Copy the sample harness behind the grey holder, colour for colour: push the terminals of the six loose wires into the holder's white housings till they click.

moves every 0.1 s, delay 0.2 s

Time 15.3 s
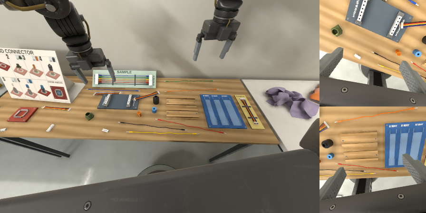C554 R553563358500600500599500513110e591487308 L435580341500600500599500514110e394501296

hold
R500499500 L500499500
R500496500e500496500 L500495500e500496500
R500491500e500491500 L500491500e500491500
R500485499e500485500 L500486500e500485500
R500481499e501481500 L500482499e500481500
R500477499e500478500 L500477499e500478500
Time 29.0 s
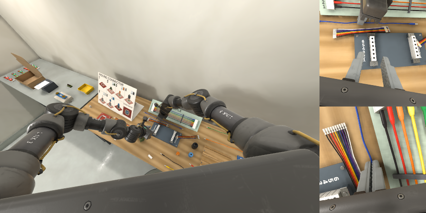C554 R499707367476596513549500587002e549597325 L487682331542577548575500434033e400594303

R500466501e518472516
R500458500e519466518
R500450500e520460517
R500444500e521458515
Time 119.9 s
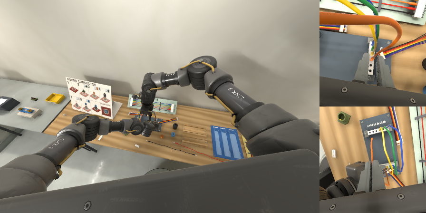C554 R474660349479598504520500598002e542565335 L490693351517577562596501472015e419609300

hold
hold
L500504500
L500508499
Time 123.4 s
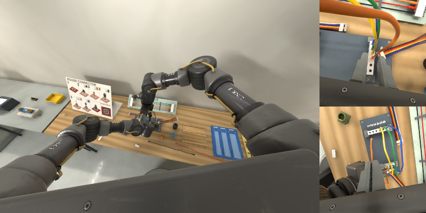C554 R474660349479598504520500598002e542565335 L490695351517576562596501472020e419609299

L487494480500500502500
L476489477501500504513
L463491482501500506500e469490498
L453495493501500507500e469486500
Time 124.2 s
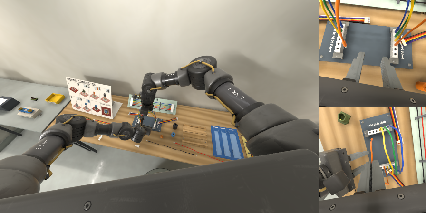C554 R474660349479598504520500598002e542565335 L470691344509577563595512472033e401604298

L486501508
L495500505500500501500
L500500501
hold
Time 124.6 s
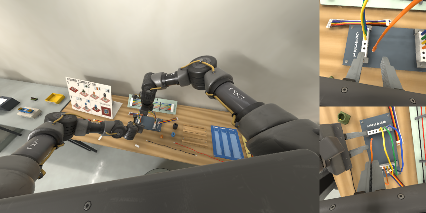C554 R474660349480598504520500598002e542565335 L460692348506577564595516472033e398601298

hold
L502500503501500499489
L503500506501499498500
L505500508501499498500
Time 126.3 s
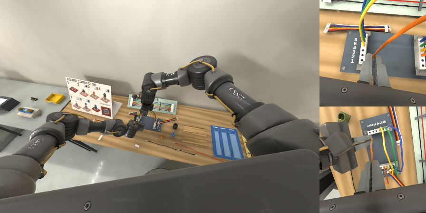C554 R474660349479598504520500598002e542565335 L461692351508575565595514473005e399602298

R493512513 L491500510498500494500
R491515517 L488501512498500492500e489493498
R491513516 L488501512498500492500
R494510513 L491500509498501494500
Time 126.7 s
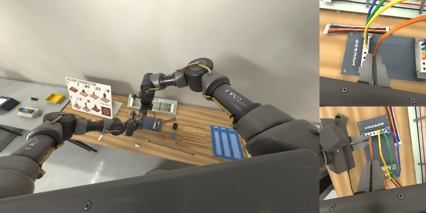C554 R471664354480598504520500598002e537568333 L458692354513576563596507473005e396600297

R497505506
R500502502 L499499502
hold
hold
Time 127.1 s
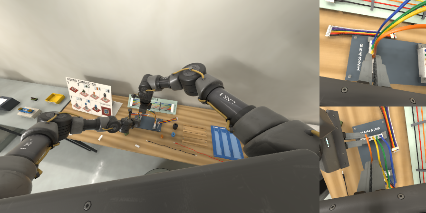C554 R470667357480598504520500598002e534570332 L456692357518577562596501472005e394599297

L501500499500500499500
hold
hold
L500502501
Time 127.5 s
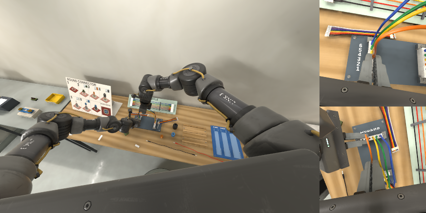C554 R470667357479598504520500598002e534570332 L456693357518576562596500472005e394599297

L500505502
L500506502
L500505502
L500504501
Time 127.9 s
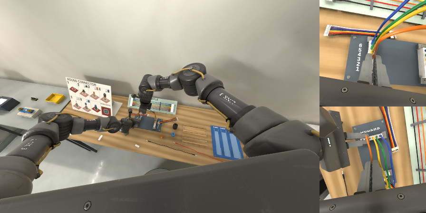C554 R470667357479598504520500598002e534570332 L456694357518576562596500472005e394600297

L500503499
L500502499
hold
hold
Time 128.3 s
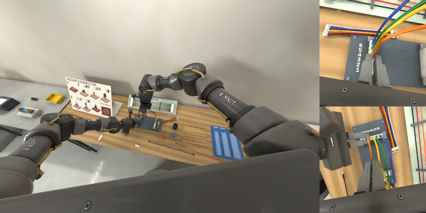C554 R470667357479598504520500598002e534570332 L456695358518576562596500472005e395601296

hold
L500505499
L500510499
L500514498
L499514498
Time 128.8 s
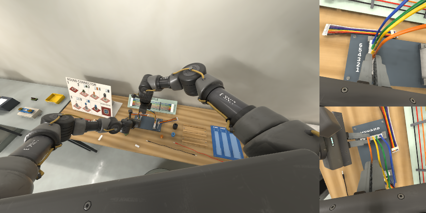C554 R470667357479598504520500598002e534570332 L456696358518576562596500472005e396602296

L499514497
hold
L500505498
L500502499
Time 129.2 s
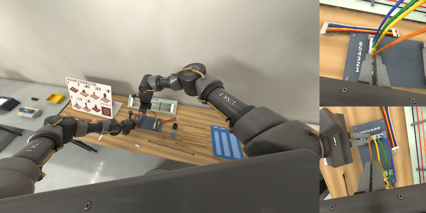C554 R470667357479598505520500598002e534570333 L456698358518575564596500472005e396604296

R499500501 L500501499
hold
hold
hold
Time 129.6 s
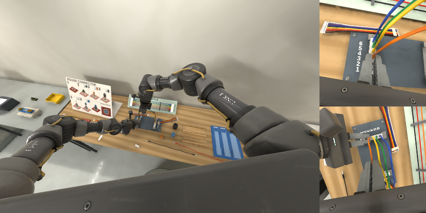C554 R470667357479598504520500598002e534570332 L456698357518576562596500472005e396603295

hold
R500500500500500500518 L500501499499500501515
Le502498503
hold
hold
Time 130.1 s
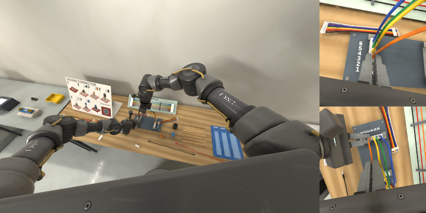C554 R470667357479598504520500598002e534570332 L456698358518576562596501472005e396603296

hold
hold
R501497500 L499498497
R501492499 L498495492
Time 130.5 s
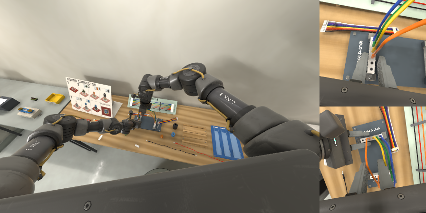C554 R470667357479598504520500598020e534570332 L456698357518577562596501472020e397603296

R504486495 L495488483
R510482487 L492479472e474487493
R519484476500501500518 L487472465500500500513e467483490
R528490464500502500500 L486467463e465481488
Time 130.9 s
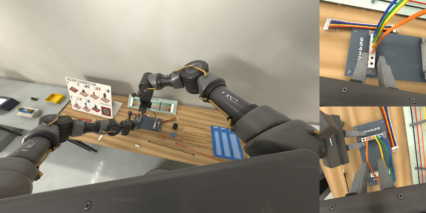C554 R471663356479598504520500598020e535568333 L455695353517577562596501472020e394602295

R537499457500503500500 L488470469e470483488
R543506456500503500500 L492478478e480488491
R549511459499503500500 L495488488e489493495
R553515464499503500500 L498495496
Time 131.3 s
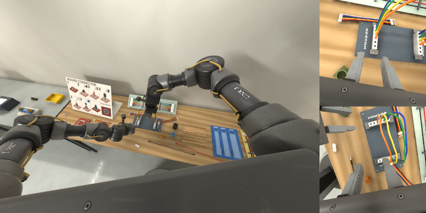C554 R484661340480598506523499597038e554566337 L449683339518577562596501472033e379594291

R556517469499504500500e549511498
R558518471499504500500e550511495
R558518472500503500500
R558518472500503500500 L501500499
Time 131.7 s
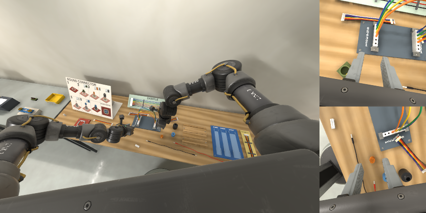C554 R505667327480598506528499596038e572570336 L449682338518577562596501472033e378593290

R558519472500503500500
R558518473499503500500
R559519473500503499500e557513475 L500500500
R559518473500503500500e559510469
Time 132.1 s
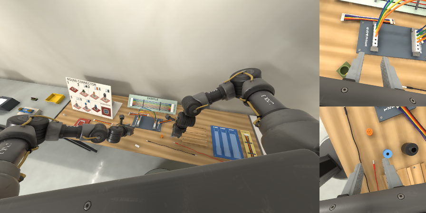C554 R528674316480598507532500595038e594577330 L449682338518577562596501472033e378593290

R557519472500503500500
R557521473500504500500
R552523475500503500500
R546525479500502500500
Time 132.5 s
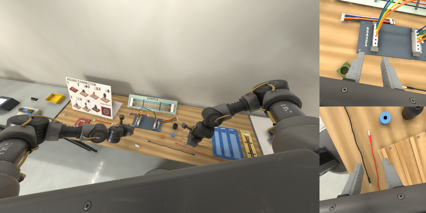C554 R550681306480598508536500593038e617581316 L449682338518577562596501472033e378593290

R534522484500501500500e532510463
R522517490500501500500e520509473
R511510495
R504505498
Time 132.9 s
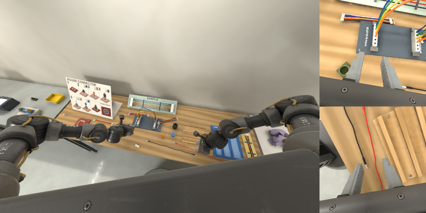C554 R564690299481598508538500592038e631585301 L449681338518577562596501472033e378593290

hold
hold
hold
R499507500500501500478
R499516501500502500500
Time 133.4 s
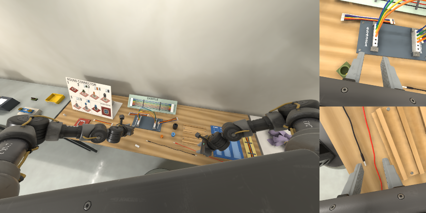C554 R566691298481598509538500592038e632586300 L449682338518577562596501472033e378593290

R499527501500504500500
R499533501500504500500
R499531500500504500500
R499524501
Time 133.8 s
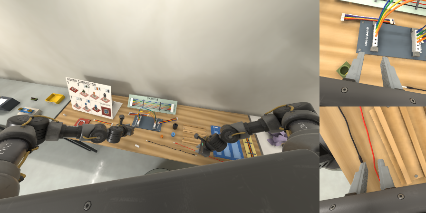C554 R565700299481598509542500591016e629592299 L449682338518577562596501472033e378593290

R499515500
R499509500
hold
hold
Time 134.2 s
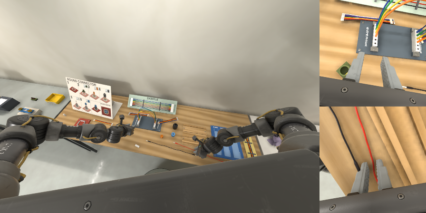C554 R565708299481598510544500590016e626596299 L449682338518577562596501472033e378593290

R501501500500500500484
hold
hold
hold
hold
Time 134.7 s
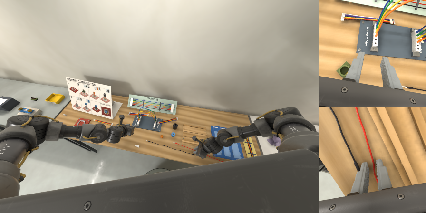C554 R565708299481598509544500590013e626596298 L449682338518577562596501472033e378593290

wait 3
R500498502 L500500500500500500507
R499494503
R496485503e501491506
R494477504e503486508
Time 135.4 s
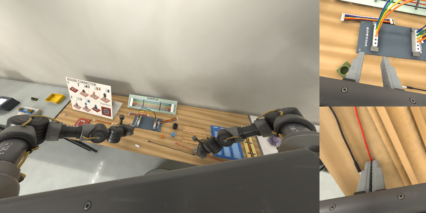C554 R565707299481598510544500590002e627596299 L449682338518577562596501472040e378593290

R492467506e503481510
R490460508500499500500e503478512
R488451510e501473515
R487445511e498470519
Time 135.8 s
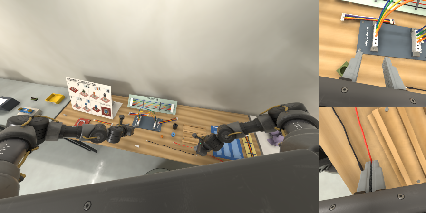C554 R562695301481598510544500590002e628589302 L449682338518577562596501472040e378593290

R486441512500499500500e494465523
R485441512
R483441512499498499500
R482444512499498499500
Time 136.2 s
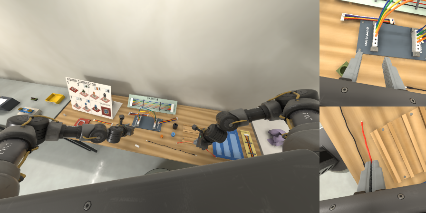C554 R557673306480598510543499591002e626576310 L449681338518577562596501472040e378593290

R478449515
R473456517500498500500
R465465518500496500500e460466531
R459473520500495499500
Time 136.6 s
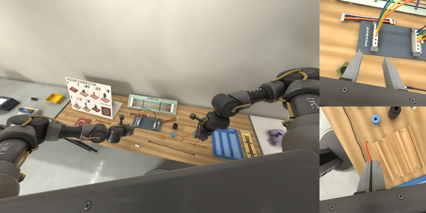C554 R548653311480598509540500591002e617562321 L449682338518577562596501472040e378593290

R452482522500495499500
R447488524500495500500
R444493525500495501500
R443495526500494501500 L501500500
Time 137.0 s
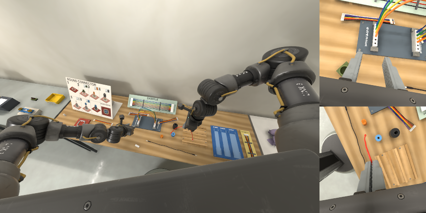C554 R531645320481598508534499594002e598553332 L449682338518577562596501472040e378593290

R443496525500494500500 L505500499
R442497525500494500500e446495510 L510502499
R442498525500495500500 L518504498500500499500
R441500526501495501500 L526507497
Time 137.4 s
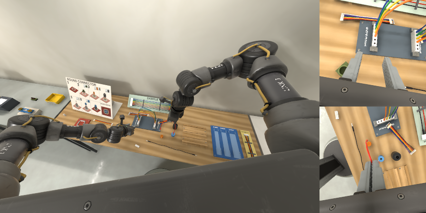C554 R509643330480598506527500596002e577552338 L450682338518577562596501472040e379594290

R443503525501496501500 L536508495500500498500e526515509
R445506524501496501500 L541510495e531517510
R451507521 L544510496500500498500e534518510
R457508518500499500500 L542511498e534519507
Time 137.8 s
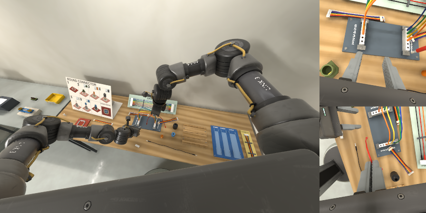C554 R486644340479598505521500598002e557553338 L463685336519576562596499472040e388600293

R465508514 L539509501e532516506
R472508511 L533508503499500499500e529514504
R482506507 L525507502e521510503
R489503505 L516504502500500499500e513506502
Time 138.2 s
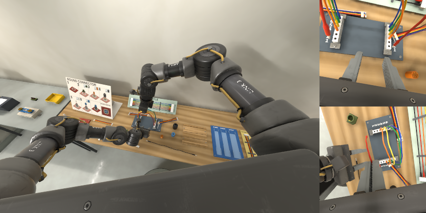C554 R472647346480598504520500598002e542555336 L478689336520576561596497472040e401606296

R495501502 Le506502501
L502500500
hold
hold
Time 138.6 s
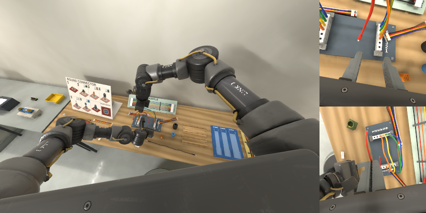C554 R468648347479598504520500598002e538556335 L482690337521576561596496472040e404608296

L500500500
hold
hold
hold
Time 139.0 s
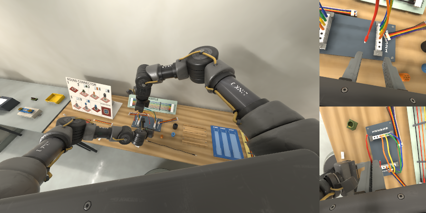C554 R468648347479598504520500598002e539556335 L482690337521576561596496472040e404608296

hold
hold
hold
hold
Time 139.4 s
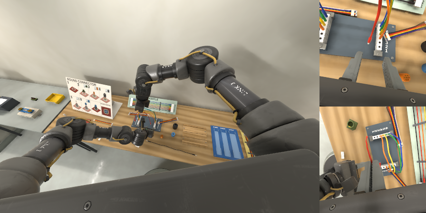C554 R469648347479598504520500598002e539556335 L482690337521576561596496472040e404608296

hold
hold
hold
hold
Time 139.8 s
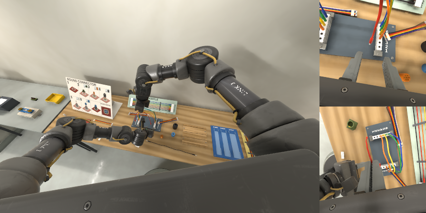C554 R469648347479598504520500598002e539556335 L482690337521576561596496472040e404608296

hold
L500501504
L501502509500500500482
L501502516
L501503520
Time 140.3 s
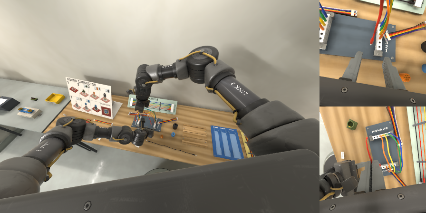C554 R469648347479598504520500598002e539556335 L482690338521576561596496472040e405608296

L501503519500499501500
L501502514
L501501508
hold
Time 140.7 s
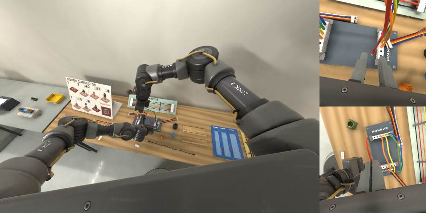C554 R469648347479598504520500598002e539556335 L483692345520576561596497472022e408608297

hold
L500499500500500500478
hold
hold
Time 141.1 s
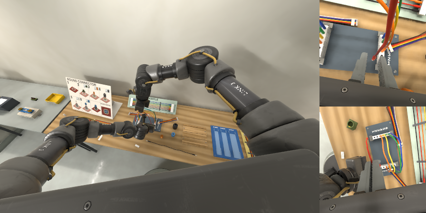C554 R469648347479598504520500598002e539556335 L483692346520576561596497473022e408608297

hold
R501501500
R502506499 L503500500
R505513499 L508501501500500501500e509499504
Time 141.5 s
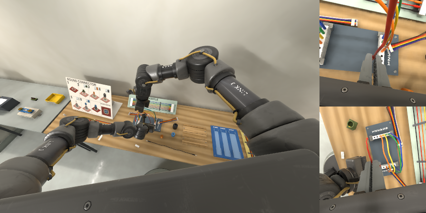C554 R469648347479598504520500598002e539556335 L483692346520576561596497473005e408608297

R508523498 L514501501500500502500
R510528499 L516501503501501503500
R510527498 L515502502
R507519498 L511501502
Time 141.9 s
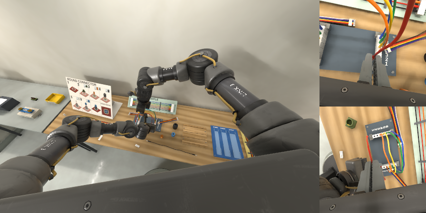C554 R471654347480598504520500598002e540562335 L486692347519577561596499472005e413609298

R503511498 L506500500
hold
hold
L500500500500500501500
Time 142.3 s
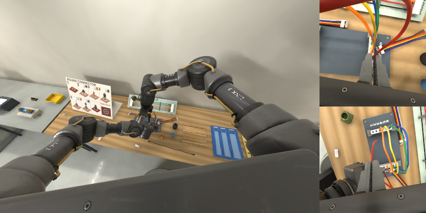C554 R473661346479598504520500598002e541565335 L490692347518577562596500472005e415609298

hold
L500500500
hold
hold
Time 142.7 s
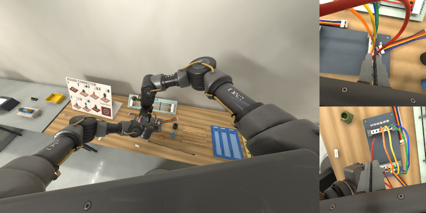C554 R473661346479598504520500598002e541565335 L490692347518577562596501472005e416610298

L500500500
L500502501
L500504503
L500505503
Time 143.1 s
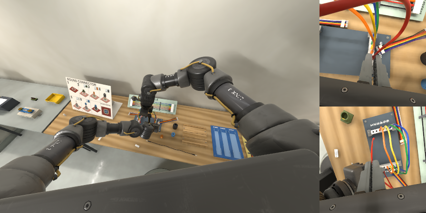C554 R473661346479598504520500598002e542565335 L490692347518577562596501472005e416610298

L500505502
L500504500
L500503500
L500502500
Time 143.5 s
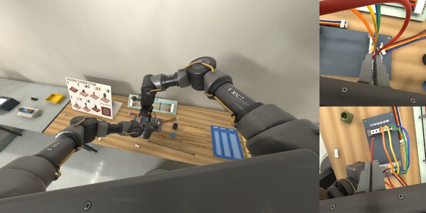C554 R473661346479598504520500598002e541565335 L490694348518577562596501472005e417610298

hold
hold
L500505499
L500509499
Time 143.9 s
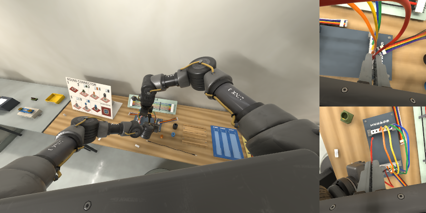C554 R473661346479598504520500598002e541565335 L490695348518577562596501472005e417610298

L499513499
L499514498
L499513498499500500500
hold
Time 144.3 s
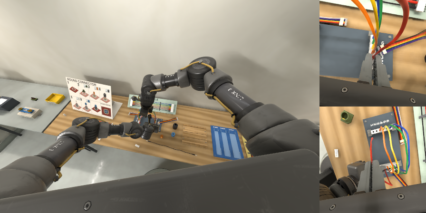C554 R473661346479598504520500598002e541566335 L490697349518576563596500472005e418612298

L499507499e502500501
L499503499e501498502
L499502499
hold
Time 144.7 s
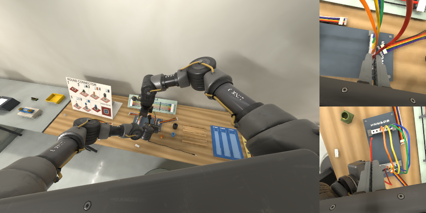C554 R473661346479598504520500598002e541566335 L490697349518575563596500472005e418611298

R500499500
hold
hold
L499500500499500501510
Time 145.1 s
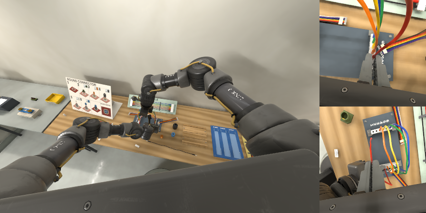C554 R473661346479598504520500598002e541565335 L490698348518576562596500472005e418611298

L499498500
L499492500
L500486500
L500489500
